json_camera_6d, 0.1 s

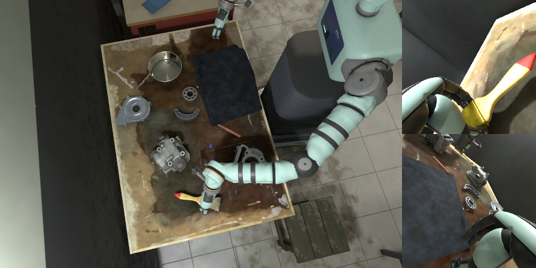R 83 -443 1178, -1 26 97, -53 82 -22, 32, tips 13 17 104, 17 62 106, 4 62 105. L 16 268 1069, -1 26 96, 21 -94 26, 37, tips 13 -14 105, 17 -64 105, 4 -64 105. Base. Camera 1145, 1 -26 -97
{"right": {"position": [0.083, -0.443, 1.178], "rotation": [0.847, 0.514, -0.135, -0.531, 0.817, -0.225], "gripper": 0.032, "thumb": [0.013, 0.017, 0.104], "index": [0.017, 0.062, 0.106], "middle": [0.004, 0.062, 0.105]}, "left": {"position": [0.016, 0.268, 1.069], "rotation": [-0.977, -0.208, 0.049, 0.213, -0.942, 0.259], "gripper": 0.037, "thumb": [0.013, -0.014, 0.105], "index": [0.017, -0.064, 0.105], "middle": [0.004, -0.064, 0.105]}, "base": [0.000, 0.000, 0.000]}

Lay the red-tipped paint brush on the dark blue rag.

{"right": {"position": [0.084, -0.443, 1.178], "rotation": [0.847, 0.514, -0.134, -0.532, 0.817, -0.225], "gripper": 0.032, "thumb": [0.013, 0.018, 0.104], "index": [0.017, 0.061, 0.106], "middle": [0.004, 0.062, 0.105]}, "left": {"position": [0.020, 0.248, 1.038], "rotation": [-0.944, -0.319, 0.088, 0.331, -0.911, 0.247], "gripper": 0.023, "thumb": [0.015, -0.039, 0.098], "index": [0.017, -0.047, 0.101], "middle": [0.004, -0.055, 0.103]}, "base": [0.000, 0.000, 0.000]}
